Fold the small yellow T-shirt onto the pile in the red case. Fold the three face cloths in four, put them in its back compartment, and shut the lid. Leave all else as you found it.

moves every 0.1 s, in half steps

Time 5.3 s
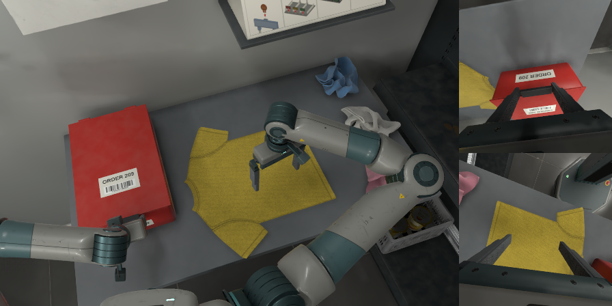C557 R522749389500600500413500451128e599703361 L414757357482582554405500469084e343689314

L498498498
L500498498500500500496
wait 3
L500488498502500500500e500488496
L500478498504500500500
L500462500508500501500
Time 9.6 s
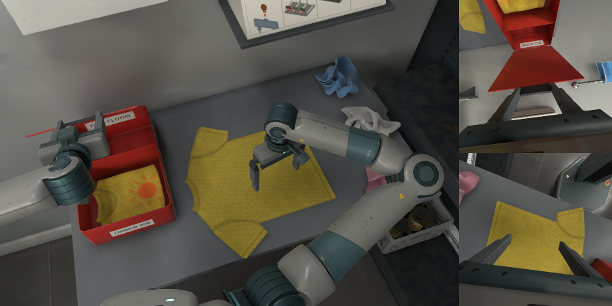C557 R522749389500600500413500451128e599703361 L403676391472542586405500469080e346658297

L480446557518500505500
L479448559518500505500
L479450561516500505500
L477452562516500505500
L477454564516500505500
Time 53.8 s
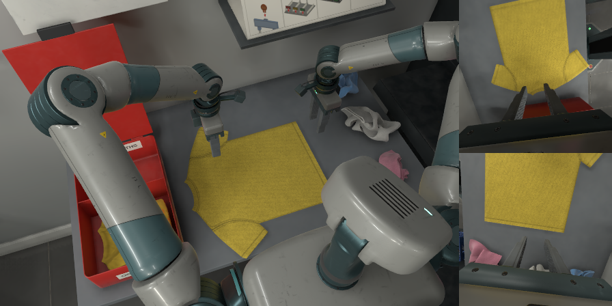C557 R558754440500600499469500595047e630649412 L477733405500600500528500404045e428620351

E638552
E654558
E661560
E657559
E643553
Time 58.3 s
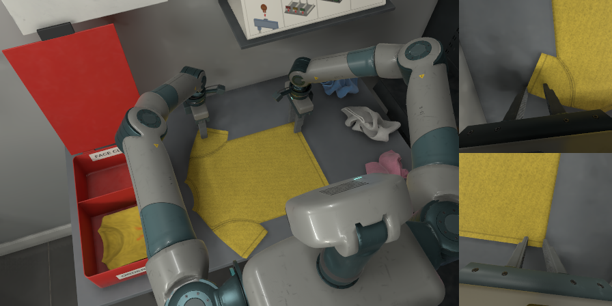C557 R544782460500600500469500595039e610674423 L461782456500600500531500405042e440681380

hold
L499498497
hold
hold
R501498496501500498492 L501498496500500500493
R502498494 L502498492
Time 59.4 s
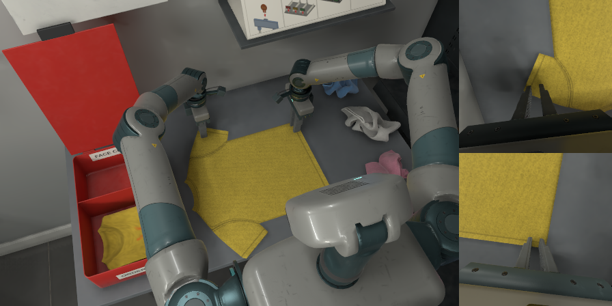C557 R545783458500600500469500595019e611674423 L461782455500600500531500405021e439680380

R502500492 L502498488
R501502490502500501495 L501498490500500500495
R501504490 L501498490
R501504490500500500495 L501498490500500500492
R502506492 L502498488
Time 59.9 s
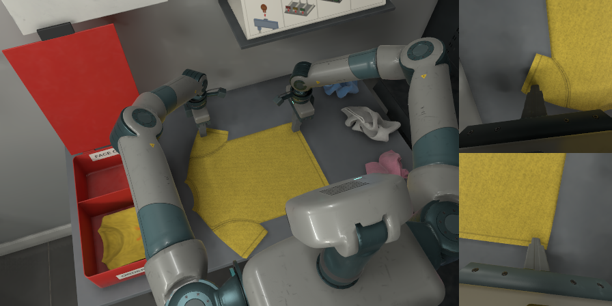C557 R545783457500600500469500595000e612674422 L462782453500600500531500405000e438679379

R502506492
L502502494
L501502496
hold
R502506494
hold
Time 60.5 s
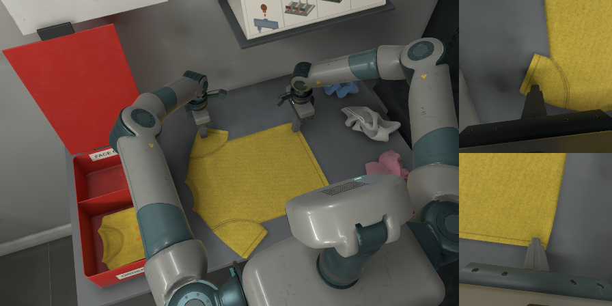C557 R545784457500600500469499595000e612674422 L462783452500600500531500405000e437678379

hold
R502498494498500499510 L499492497500498500510
R502492494 L498488499
R503488497 L498484499
R500488500501500498511 L500486500503500499513
R499488504 L497490503
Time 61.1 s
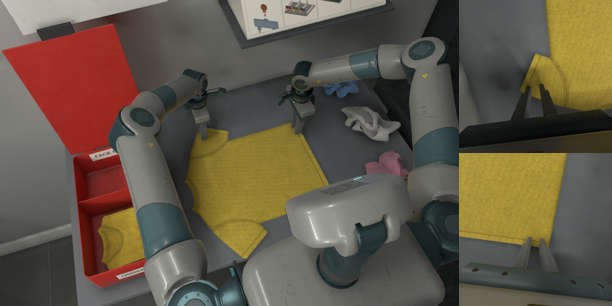C557 R545783456500600500469500595021e612674422 L462781452500600500531500405023e437677379

R496492505501500498513 L496494507500500500514
R497494510 L494496513500500500500
R496498511500500500506 L495498515500500500507
R497500510 L494498511
L496502505
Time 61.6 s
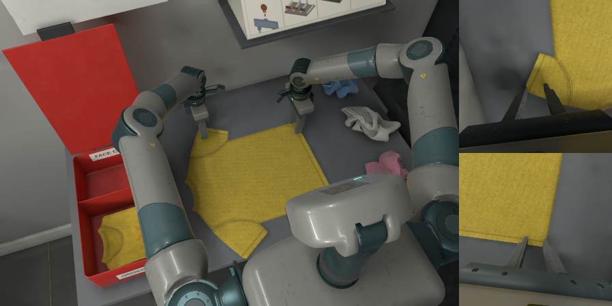C557 R545782459501600500469500595040e611674423 L461781455500600500531500405044e439679379

R498506499 L497506501
R499510497 L501510498
R499510497 L501510498
hold
hold
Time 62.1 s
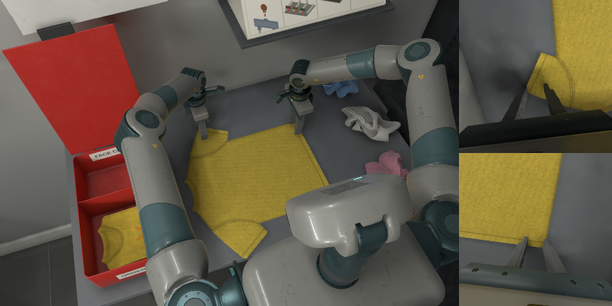C557 R545784459501600500469500595040e610675423 L461783456500600500531500405044e439681380

hold
hold
hold
L501496496
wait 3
L501500498
R499502497 L501502498
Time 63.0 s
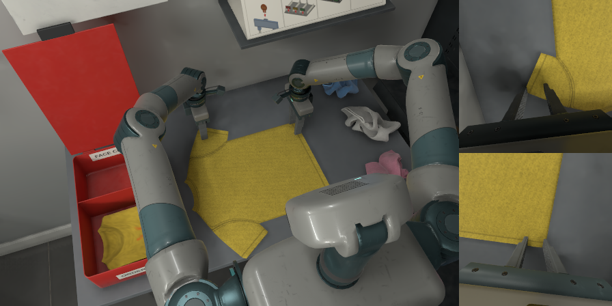C557 R545784459501600500469500595040e610675423 L461783456500600500531500405044e439681380

L501504498
R499504497 L499506497
L499508497
L499508497
L499508497
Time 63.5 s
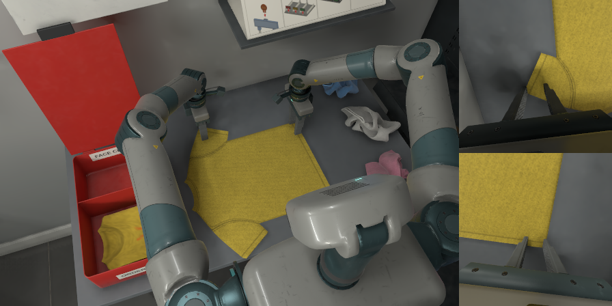C557 R545784459501600500469500595040e610675423 L461784456500600500531500405044e440682380

R498506499
hold
hold
R499506497500502500493 L499506496500500500492
hold
R502504494500500500494 L500508494500500500493
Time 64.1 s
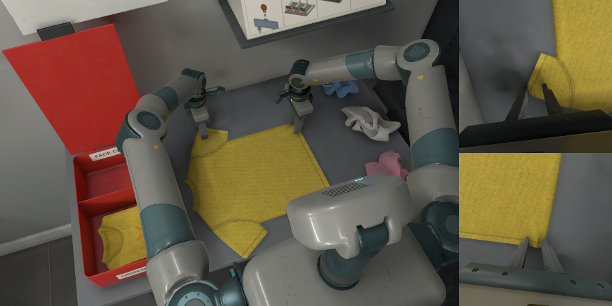C557 R544784459501600500469501595028e609675423 L461784456501600500532500405031e440682380

L501506492
R502506492500500500494 L501506490500500500493
R503506490 L502506488
R503506490500500500493 L501506490500500500493
R504504489 L502506488
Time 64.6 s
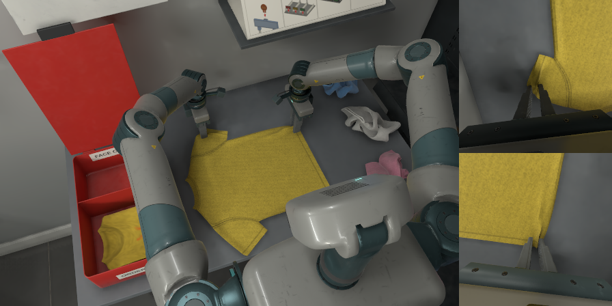C557 R545784458501600500469500595016e610675423 L461784455501600501532501405017e439681379

R503506490500500500494 L501506490499500502494
R504506489 L502506488
R503506490498500499497 L502506488500500500496
R504506489498500499500
R503506490498500499495 L502506488498500499495
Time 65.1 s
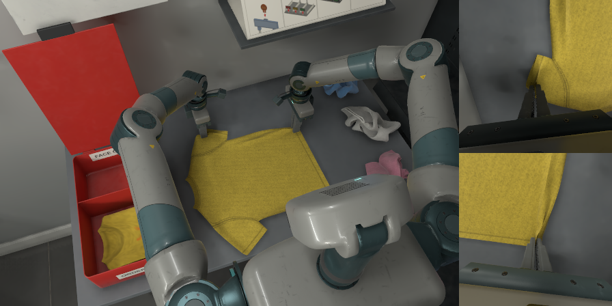C557 R545784457500600500469500595003e611675423 L462784454500600501532501405002e438680379

R506506489 L502506488
R505506491 L502506488
hold
R504506493 L501506490
hold
hold
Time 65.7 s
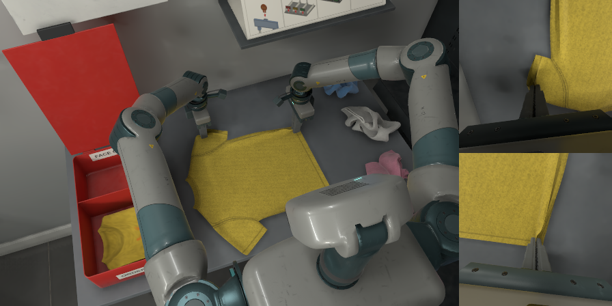C557 R545784456500600500469500595003e612675422 L462784453500600501532501405002e437679379

hold
R504500495 L501494492
R504492495 L501480490
R502484494500500500500 L502462488
R502474494 L502446486500502500500
R500472494 L504442482
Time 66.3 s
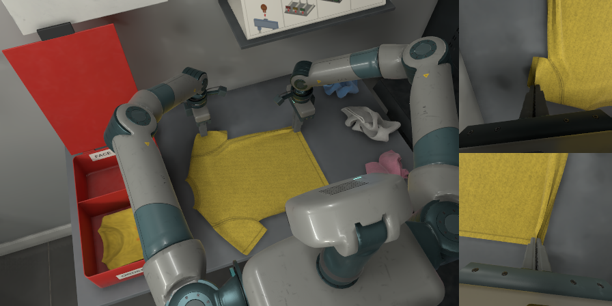C557 R545782456500600500469500595003e613673422 L462779452500600500531500405002e436675378

R501472492499500502500 L503444478
R501476492 L505448470
R501478492 L510450463
R501482490 L514452456
R504484489 L513456452
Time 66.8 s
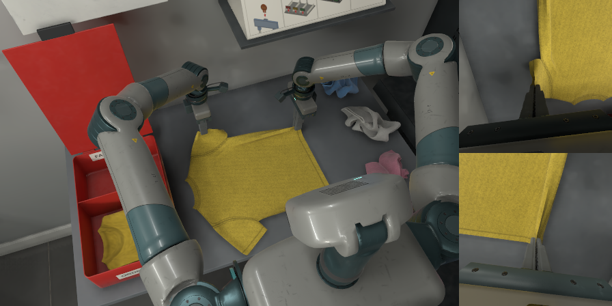C557 R546777454499600500469500595003e615671421 L464767445500600501531501405002e431665374

R504486487 L515462448
R504486487 L515466448e488462486
R505486485 L515472448
R506488483 L517474447
R506488481 L518478443e478482482
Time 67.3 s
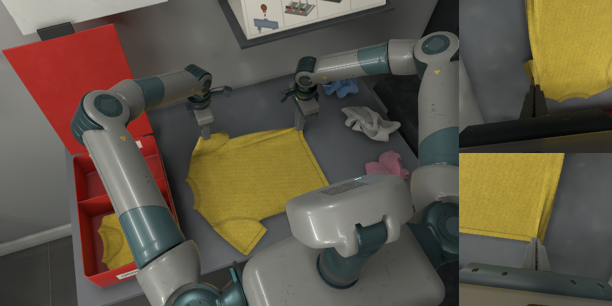C557 R547774452499600500469500595003e617669421 L467761435500600501531501405002e427655370

R504490480 L517480442e472496483
R504492482 L514486450e475502486
R502494486 L510490461e486502491
L507494477e493502496
hold
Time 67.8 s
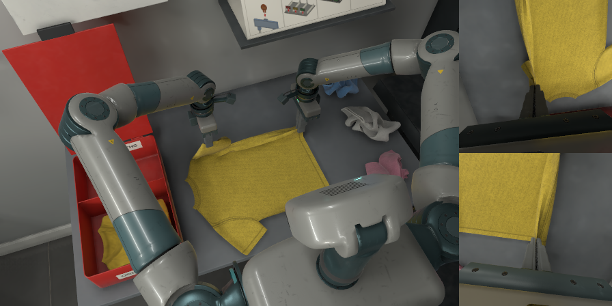C557 R547773449499600500469500595003e619667420 L470758426500600500531500405002e422653366

L502498494
R501498498
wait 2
R502498494506500500500 L501500490504500501500
R504498489510500501500 L504502480510500503500
R506496481515500505500 L509504465515500505500
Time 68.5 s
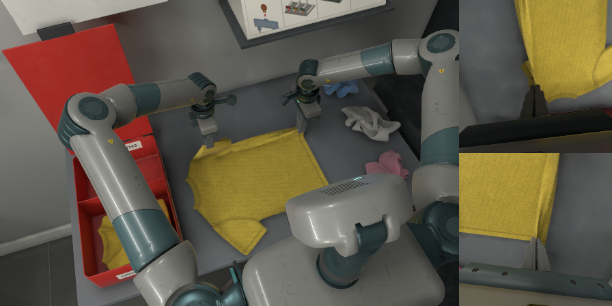C557 R548773448499600502469498595003e619667420 L471759424499600502531502405002e421652366

R507494477519500506500 L512506456519500506500e488484486
R509494473523500507500e535500490 L516510451521500507500e483496486
R508496475523500507500e539514490 L516512451523500507500e484504491
R505496477523500507500e539520490 L515514452523500507500e480514491
R507498477523500507500e535516490 L515516454523500507500e480526496
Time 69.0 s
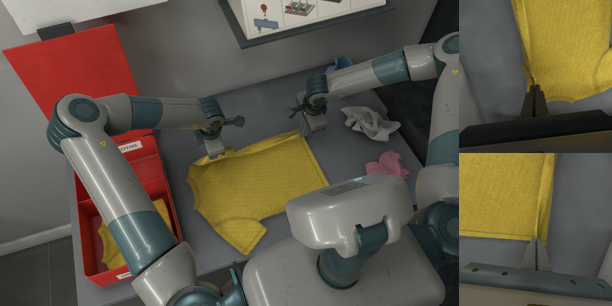C557 R550772444494598517470482594003e628667418 L474761415494598518530519406002e418649362

R508500475523500507500 L514518456523500507500e484530499
R508500475523500507500 L514520456523500507500
R506502475523500507500 L512524456523500507500
R508506475523500507500 L512528458523500507500
R507508477523500507500 L514532458523500507500
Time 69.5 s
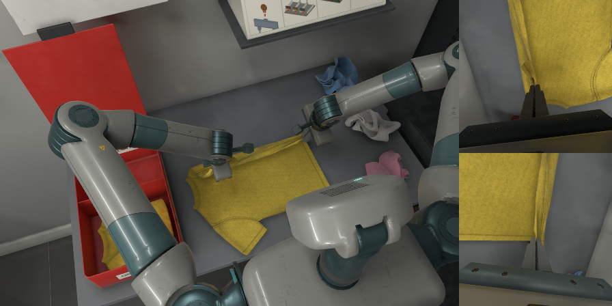C557 R551773439489593534471465589003e634670416 L477766406489593534529536411002e417656363

R507512477523500507500 L513532460523500507500
R507512479525500508500 L512532462523500507500e510574522
R505514477525500508500e521558494 L511532466525500508500e504590520
R505516478527500509500e522572490 L510534468525500508500e508598520
R504516480525500508500e520574490 L509534471525500508500e520592521
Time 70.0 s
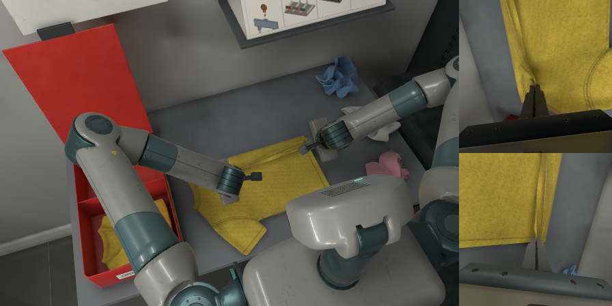C557 R553776434484586549473448581003e638681414 L479773398484586549526552418002e418671368

R505516485521500507500e513560492 L507530477521500507500e524574518
R504512487517500506500e506540496 L506522481517500506500e522552518
Re501522498 L502512488
R500502494 L501506492506500502500
hold
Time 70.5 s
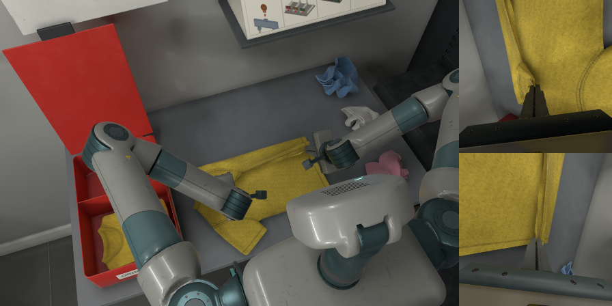C557 R554779432481579558476439575003e640689413 L480778395481579558524561425002e422682371

L499500497
hold
hold
hold
R498498499500500500516 L499498497500500500516
hold
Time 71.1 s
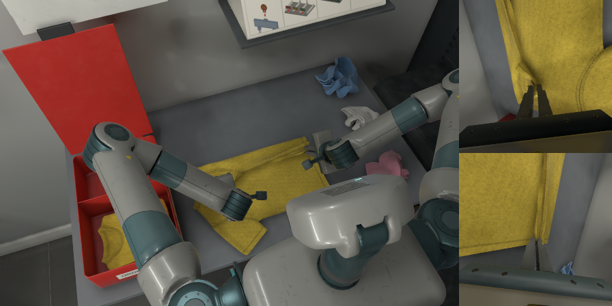C557 R553779432481579558476439575018e640689413 L480778395481579558524561425018e422682371

hold
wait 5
R504496489 L503500490500500500503
R507494479500500500506 L506500481500500500507
R511486466496500499500 L510494468496500499500
R513478460492500498503 L510484461493500496500
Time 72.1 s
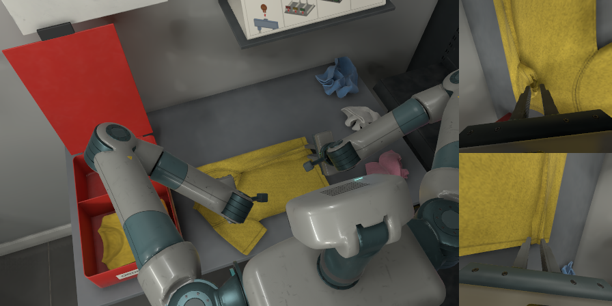C557 R554778430481579558476439575025e641690413 L481778393481579558524561424025e423683371

R512472462485500495500 L509476465483500494500
R510470468477500493500 L507472473475500492504e480444485
R506468475471500491500 L506468481471500491500e473428481
R505466478468500490505 L504466482470500490503
R504464480468500490500 L504464482470500490500
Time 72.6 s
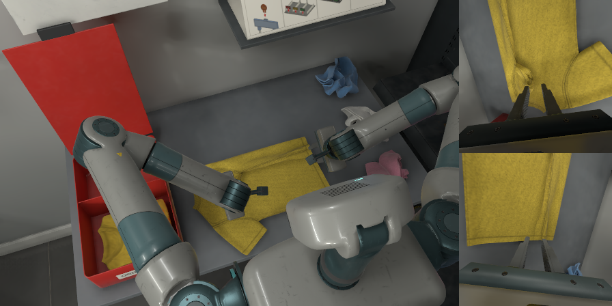C557 R557772423485588544473453584032e643680412 L483772387485589544527546416032e419673369

R505462478468500488500 L506464483468500490503
R505462478470500490500e492440499 L506464483468500490500
R506462475470500490504 L506462481468500488503
R509462473470500490500 L505462477470500488500
R509462467468500490503 L507462473470500490504
